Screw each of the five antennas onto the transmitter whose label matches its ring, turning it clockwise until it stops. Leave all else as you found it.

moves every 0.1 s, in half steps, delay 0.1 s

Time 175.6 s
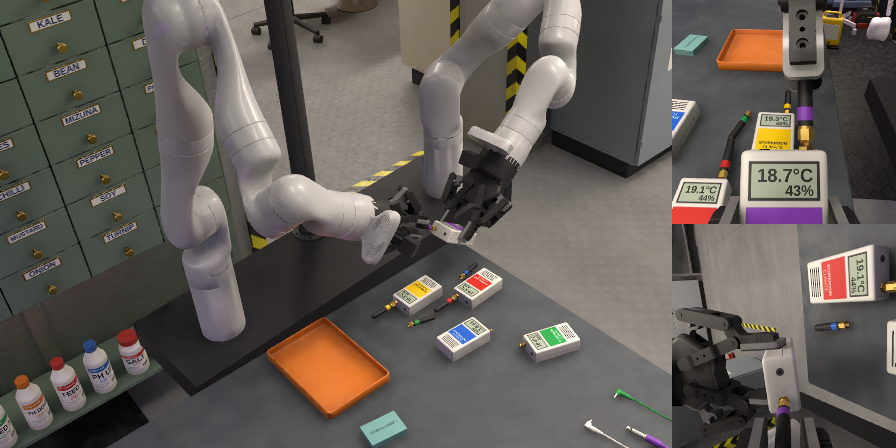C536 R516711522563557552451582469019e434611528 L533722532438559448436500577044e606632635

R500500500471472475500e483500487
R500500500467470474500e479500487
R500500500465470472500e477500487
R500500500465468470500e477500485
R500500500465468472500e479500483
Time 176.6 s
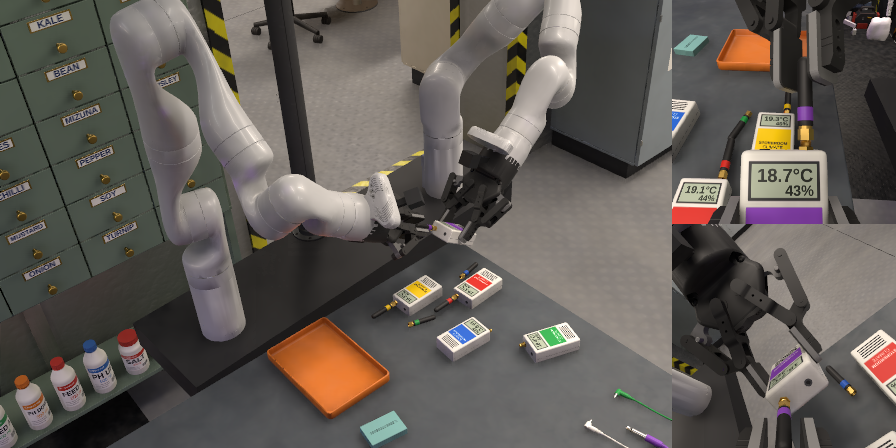C536 R516711522563557553524550417019e424611520 L533722532438559448436500577044e606632635

R500500500465468472500e473506477
R500500500465468470500e471506473
R500500500463466470500e469508469
R500500500462466468500e464512466
R500500500462466468500e460516460
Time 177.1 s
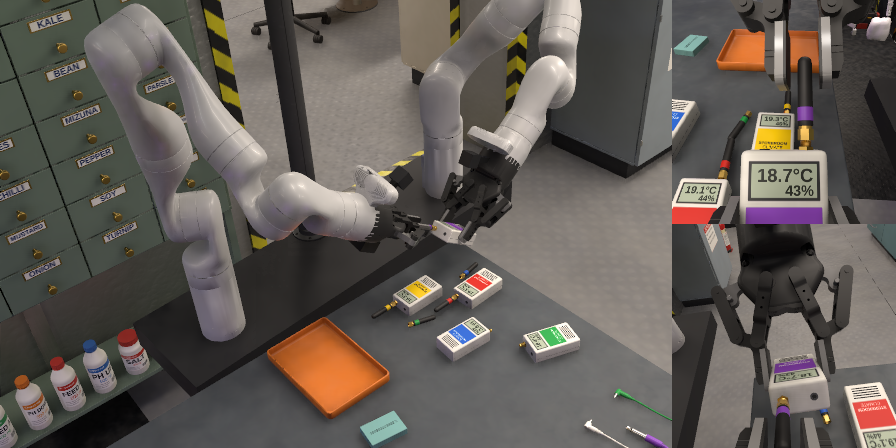C536 R517711522563557552563503422019e415614511 L533722532438559448436500577044e606632635

R498500500462464468500e456520452
R500500500460464466500e451528444
R500500500458464466500e451532442
R500498500458464466500e464528454
R500498500460464466500e474522465
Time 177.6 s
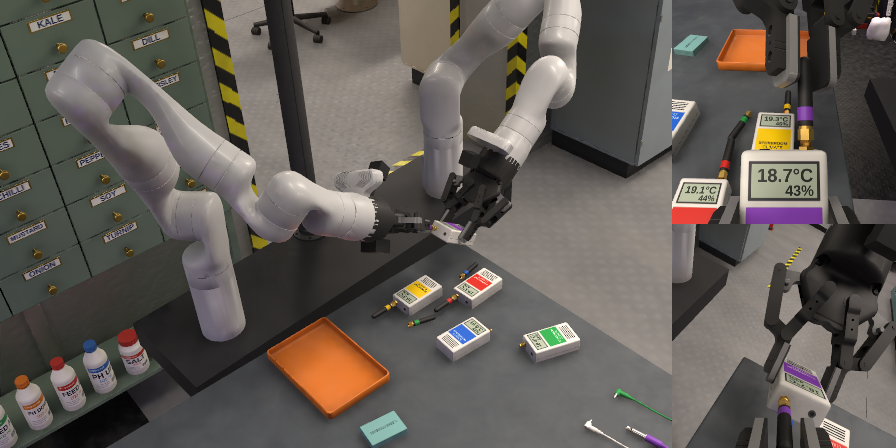C536 R517711522563557552578454457019e403621497 L533722532438559448436500577044e606632635

R500500500460462468500e481522469
R500502500458462466500
R500500500456462464500
R498500500456460464500
R500500502454458462500
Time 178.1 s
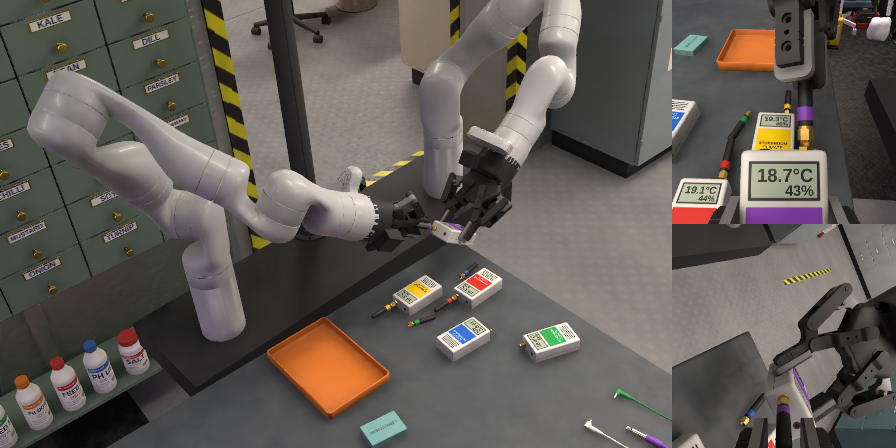C536 R516711522563557553562422511019e397628488 L533722532438559448436500577044e606632635

R500500498452458460500
R498500502452456460500
R500502500450454458500
R500500500450452458500
R500500500448452456500
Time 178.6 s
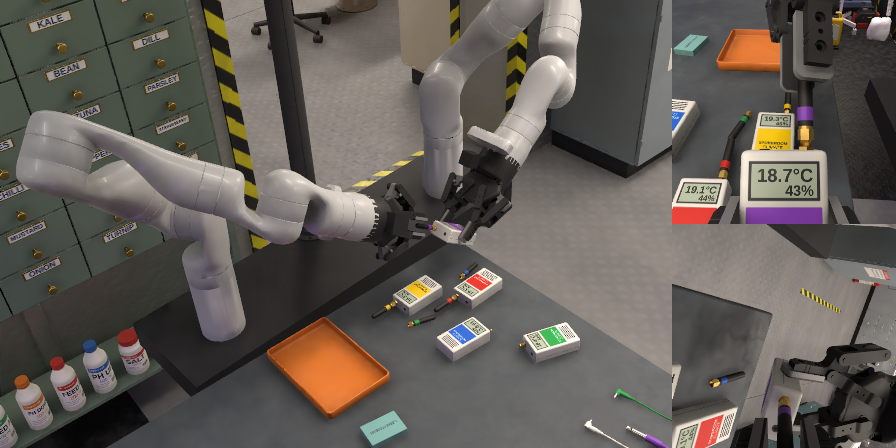C536 R516711522563557553512426566019e393637477 L533722532438559448436500577044e606632635

R502500500446452457500
R500500500446452455500
R500500502446450455500
R498500500446450457500
R500498502446450457500
